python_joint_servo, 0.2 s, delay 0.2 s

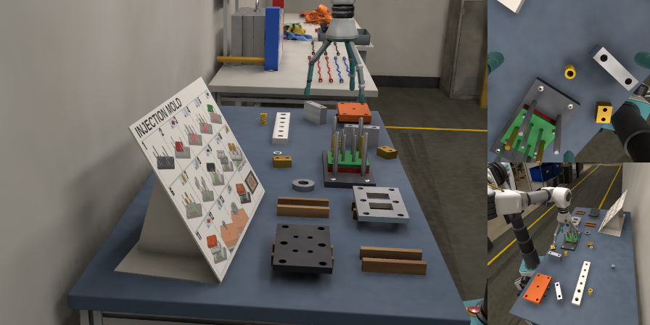R joints 94 72 -109 131 82 -77 -105, 424 -310 164, -2 2 -100, -96 26 2, 167, tips 0 -90 200, 78 45 200, -78 45 200. Torso joints 474. Base. Camera 1092 1215 532, -24 -91 -33, -97 25 1
arm.servo_j([1.637, 1.256, -1.909, 2.282, 1.425, -1.349, -1.839])
arm.gripper.move(0.167)
arm.move_thumb(0.000, -0.090, 0.200)
arm.move_index(0.078, 0.045, 0.200)
arm.move_middle(-0.078, 0.045, 0.200)
torso.move(0.474)
base.move(0.000, 0.000, 0.000)

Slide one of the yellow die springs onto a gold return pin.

arm.servo_j([1.636, 1.264, -1.911, 2.277, 1.426, -1.345, -1.851])
base.move(0.000, -0.002, 0.000)
